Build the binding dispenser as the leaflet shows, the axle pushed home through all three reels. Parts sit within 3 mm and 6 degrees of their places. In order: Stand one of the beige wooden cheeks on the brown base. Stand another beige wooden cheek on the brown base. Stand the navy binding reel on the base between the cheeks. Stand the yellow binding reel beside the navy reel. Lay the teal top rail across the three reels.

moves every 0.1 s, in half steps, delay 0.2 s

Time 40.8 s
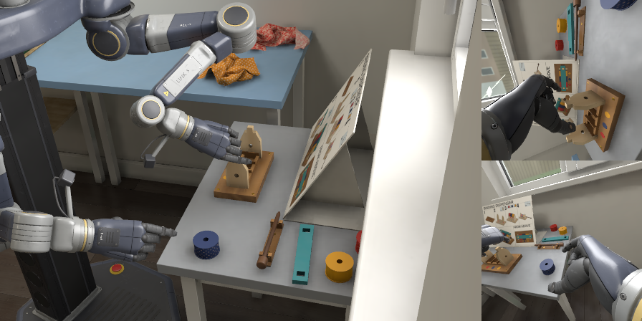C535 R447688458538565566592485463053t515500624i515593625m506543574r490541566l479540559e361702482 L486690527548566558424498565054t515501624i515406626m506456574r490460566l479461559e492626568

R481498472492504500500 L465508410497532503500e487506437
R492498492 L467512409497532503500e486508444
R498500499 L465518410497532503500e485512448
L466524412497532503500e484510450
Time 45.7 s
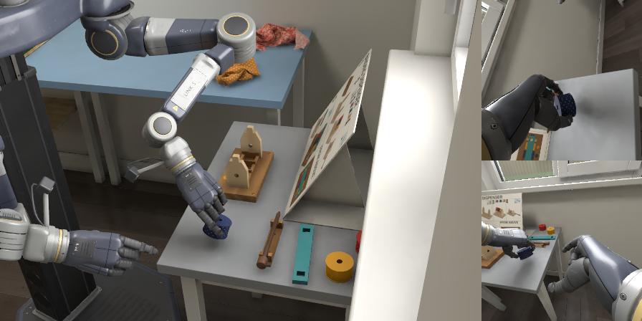C535 R441688448541571558590480461053t515500624i515593625m506543574r490541566l479540559e364701481 L478705485532594507457508590032t515485624i516420625m506455563r490458556l478459551e492630564

L528498520482488529500e491500572
L526498520482488527500
L526500520482488527500
L525502519482488529500
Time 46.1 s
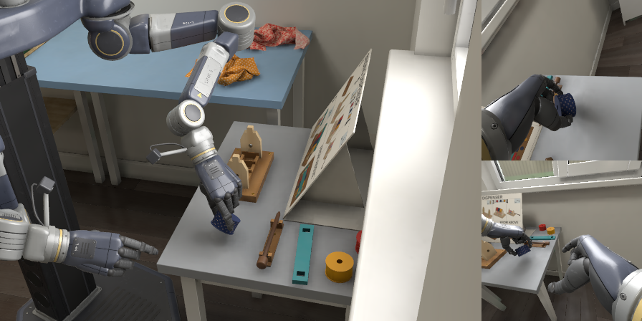C535 R441688448541571558590480461053t515500624i515593625m506543574r490541566l479540559e364702481 L483705489510599497447508584032t515485624i516420625m506455562r490457556l478459551e491630581

L526504520482488529500
L526506520482490529500
L525508519484490529500
L525508519484488529500e493474520
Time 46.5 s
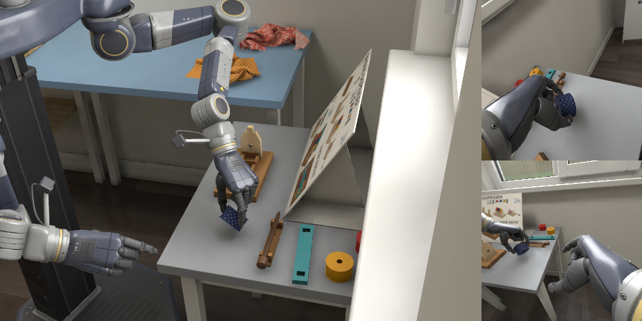C535 R441688448541571558590480461053t515500624i515593625m506543574r490541566l479540559e364702481 L488706493489598484438506578032t515485624i516420625m506455562r490457556l478459551e487631595

Re499496502 L521510518484488529500e498462507
L518510516485490524500
L514512513490494517500e507456478
L513512509494496510500e507464478
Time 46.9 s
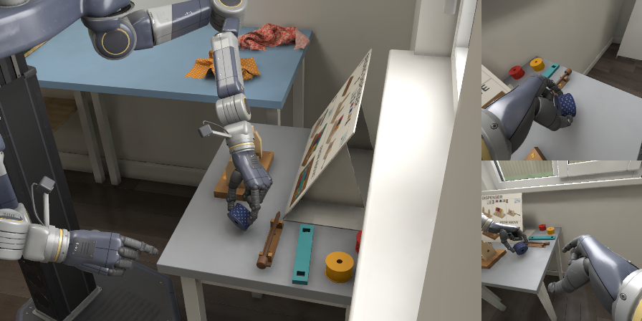C535 R441688448541571558590480461053t515500624i515593625m506543574r490541566l479540559e364701481 L493708496471591470431501572032t515485624i516420625m506455562r490457556l478459551e485626600

L509510504497496503500e506484482
L498510500500500500500e501510498
L494508501509502494500e494548524
L499506506517500486500
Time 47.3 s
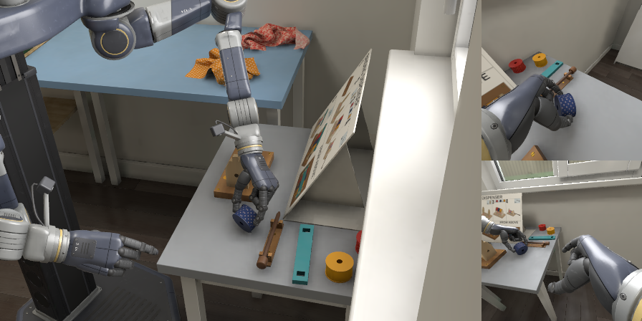C535 R441688448541571558590480461053t515500624i515593625m506543574r490541566l479540559e364701481 L495710498466588466429500570032t515485624i516420625m506455562r490457556l478459551e487619596

L504506507522498480500
L501508506523498478500
L500506502525500475500
L498506500525500475500
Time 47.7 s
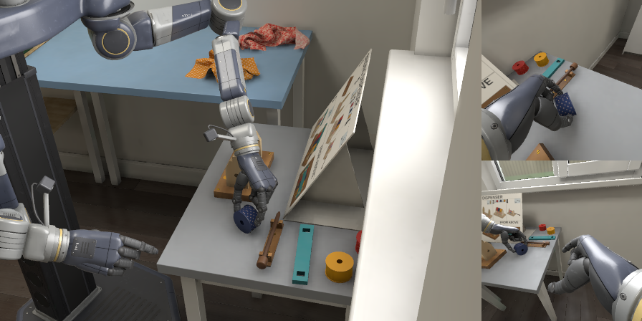C535 R441688448541571557590480461053t515500624i515593625m506543574r490541566l479540559e364701481 L496711499476594476429500570032t517484624i516419625m506455562r490457556l478459551e485628600

L498506499525498477500
L498508499525498477500
L496508499525500477500
L496508499525500475500e517494444
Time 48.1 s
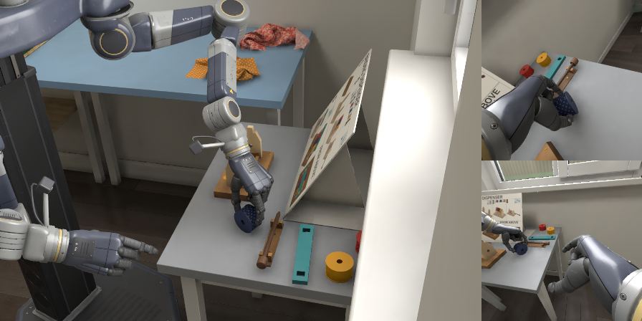C535 R441688448541571558590480461053t515500624i515593625m506543574r490541566l479540559e364701481 L496711499493600493429500570032t517485624i516420625m506455562r490457556l478459551e487631596

L498510499525498475500e516496440
L498510500523498478500e511500437
L499510502517498484500e507500455
L499508502
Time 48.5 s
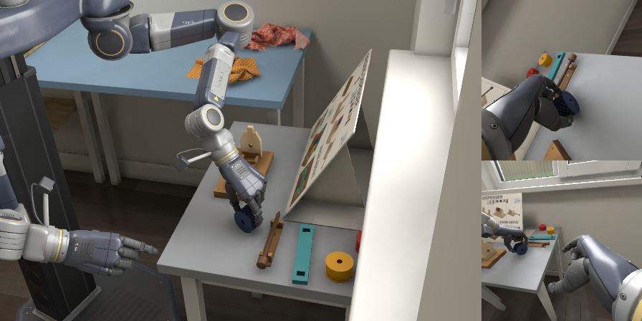C535 R441688448541571558590480461053t515500624i515593625m506543574r490541566l479540559e364702481 L496711498511599510429500570033t516485624i515420625m506455562r490457556l478459551e490630584

hold
L501508506502500500500
hold
hold
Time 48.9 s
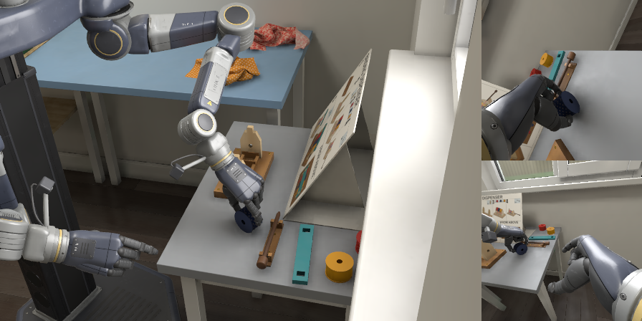C535 R441688448541571558590480461053t515500624i515593625m506543574r490541566l479540559e364701481 L496711498516598515429500570033t516485624i515420625m506455562r490457556l478459551e491630579

L501494506
L501476506
L499448506498492500500
L497422511495486503500t501484497i501516497e496454517
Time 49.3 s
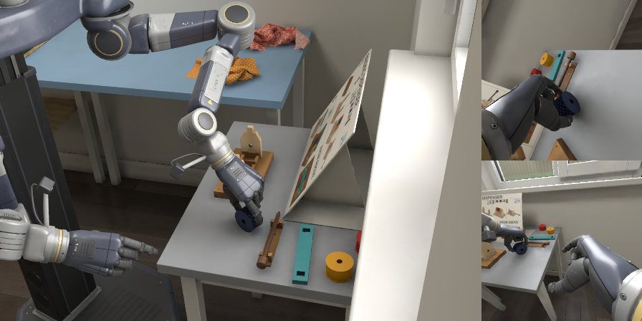C535 R441688448541571558590480461053t515500624i515593625m506543574r490541566l479540559e364701481 L496710499516597516429500570031t515484624i515421625m506455562r490457556l478459551e491629579

L496410526493482504500t500491499i500509499m500500501
L497408540493480504500t500494499i500507499
L497424546493482504500t499506503i499496502m500501512r500503510l501502508
L499460531497490503500t499504503i499497502e487476530
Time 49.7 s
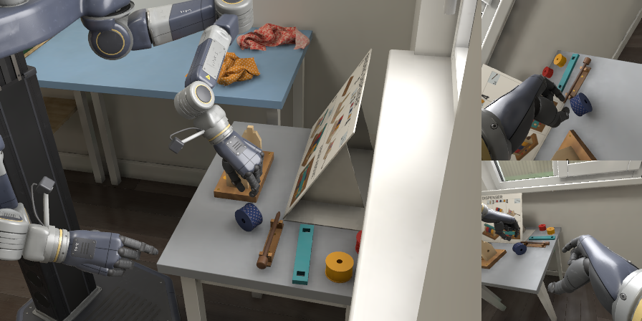C535 R441688448541571558590480461053t515500624i515593625m506543574r490541566l479540559e364701481 L496693503512598513422501562005t516467622i516438623m506455563r490457556l478459551e490620584

Lt499503502i499498502e496488507
Lt500496501
L498500499t500495500i500504500l500500501
Lt500495500i500505500
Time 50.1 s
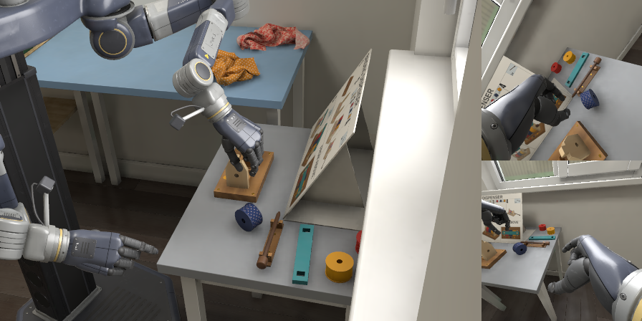C535 R441688448541571558590480461053t515500624i515593625m506543574r490541566l479540559e364701481 L496686508509599512418501557009t515470624i515436625m506456574r490460566l479461559e488615591

Lt499495500i500505500
Lt500496500i501505500
Lt500496500i501505500
Lt500495500i500505500
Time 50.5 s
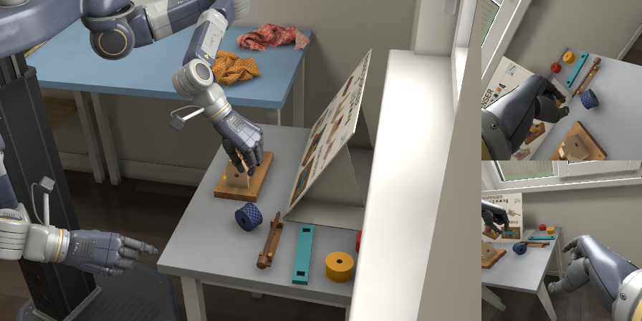C535 R441688448541571558590480461053t515500624i515593625m506543574r490541566l479540559e364701481 L495686508509599512418501557000t515464624i516441626m506456574r490460566l479461560e488615591

Lt500504500i499498500
L500502490500502500500t500514500i499487500
L499510478500506500500t500523500i499478500
L498536467502514500500t500526500i499473500
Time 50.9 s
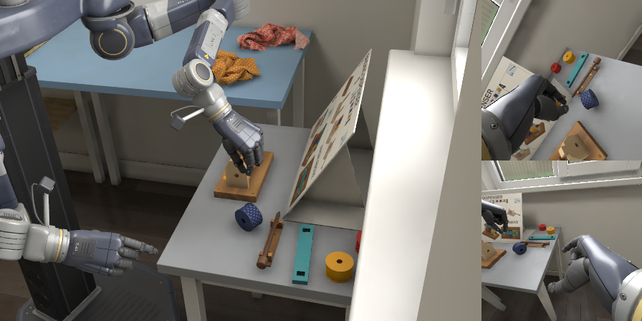C535 R441688448541571558590480461053t515500624i515593625m506543574r490541566l479540559e364701481 L496686508509599512418501557000t515463625i516444626m506456574r490460566l479461560e488615591

L500564465504522499500t500527500i500473500e513536468
L500562473504520499500i500481499e509530471
Re502502500 L498544484501514498500t500511499
L497524495
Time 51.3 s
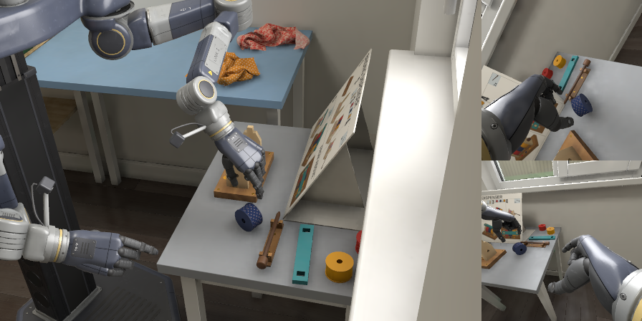C535 R441688448541571558590480461053t515500624i515593625m506543574r490541566l479540559e364701481 L496696501511599513426499567045t515494625i515411626m506456574r490460566l479461560e490620586

hold
hold
hold
hold
